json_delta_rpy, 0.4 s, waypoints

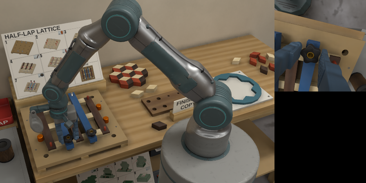R 339 450 97, -1 0 -100, 6 100 0, 40. Base. Camera -655 604 1077, 72 -34 -60, -41 -91 2

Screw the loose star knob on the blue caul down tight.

{"arm": {"position": {"x": 15.0, "y": -8.6, "z": 0.4}, "rotation": {"roll": 0.0, "pitch": -0.5, "yaw": -51.5}, "grip": 0.35}, "base": {"forward": 0.0, "left": 0.2, "turn_left": 0.0}}
